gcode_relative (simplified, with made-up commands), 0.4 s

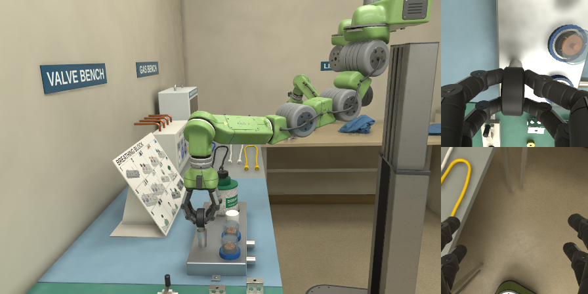R 325 -623 1054, 24 -41 -88, -86 -50 -1, 119, tips 19 -68 146, 18 67 147, -18 67 147, -18 -67 146. L 541 549 982, 4 1 -100, -99 -14 -4, 14, tips 18 14 143, 18 -16 145, -18 -16 145, -18 14 144. Base. Camera 286 1389 1407, 22 -94 -25, -98 -22 -3

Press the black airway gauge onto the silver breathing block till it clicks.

T1 G91 G1 X0.7 Y1.4 Z0.6
T2 G91 G1 X0.9 Y1.7 Z12.6 A-0.1 B0.1 C0.0 S0.5
